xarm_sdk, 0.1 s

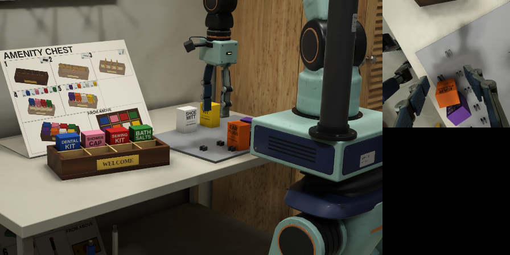R 433 -67 991, 1 0 -100, 99 -16 1, 70. Base. Camera -745 1118 1389, 71 -66 -26, -68 -74 2
arm.set_servo_cartesian([433.1, -66.7, 990.9, 179.3, -0.3, 81.0])
arm.set_gripper_position(429)
base.move(0.0, 0.0, 0.0)

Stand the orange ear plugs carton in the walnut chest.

arm.set_servo_cartesian([414.4, -112.0, 990.9, 179.4, 0.2, 81.5])
